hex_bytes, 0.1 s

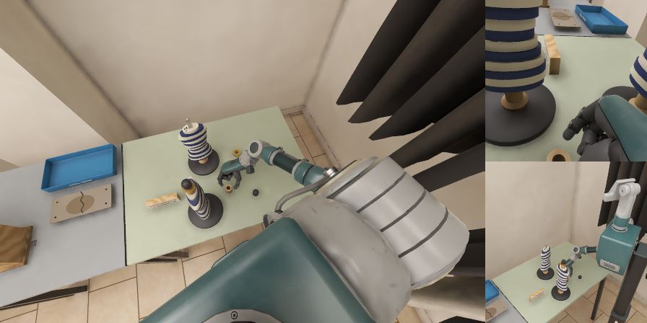R -62 798 289, -11 88 -47, -98 -1 21, 28, tips 15 17 124, 15 76 125, 6 43 74, -10 40 66, -22 39 59. Base. Head -34 63. Camera 852, 0 89 45, 100 0 0

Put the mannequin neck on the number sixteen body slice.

7D580986B800800800B61800800800800800800800800800800800800800800800800800800800800
